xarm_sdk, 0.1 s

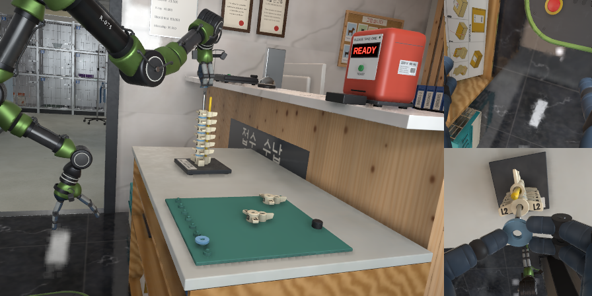R 610 206 1062, 11 3 -99, -4 -100 -4, 18, tips 0 -18 129, 12 16 131, -12 17 131. L 165 227 548, 24 2 -97, -97 -7 -24, 126, tips 0 75 145, 12 -74 147, -12 -74 147. Base. Camera 172 -1076 1118, 38 90 -21, 93 -36 9
right.set_servo_cartesian([609.5, 205.7, 1061.8, -177.9, -6.0, -2.4])
right.set_gripper_position(119)
right.move_thumb(0.0, -18.1, 129.3)
right.move_index(11.5, 15.9, 130.7)
right.move_middle(-11.5, 17.5, 130.8)
left.set_servo_cartesian([165.2, 227.0, 547.9, -165.9, -0.1, -85.7])
left.set_gripper_position(850)
left.move_thumb(0.0, 75.2, 145.4)
left.move_index(11.5, -74.1, 146.5)
left.move_middle(-11.5, -74.1, 146.5)
base.move(0.0, 0.0, 0.0)

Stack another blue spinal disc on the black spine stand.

right.set_servo_cartesian([613.1, 206.0, 1048.6, -177.9, -6.0, -2.4])
right.set_gripper_position(19)
right.move_thumb(0.0, -14.3, 127.5)
right.move_index(11.5, 14.8, 130.3)
right.move_middle(-11.5, 14.3, 129.6)
left.set_servo_cartesian([165.3, 227.0, 547.8, -165.9, 0.0, -85.7])
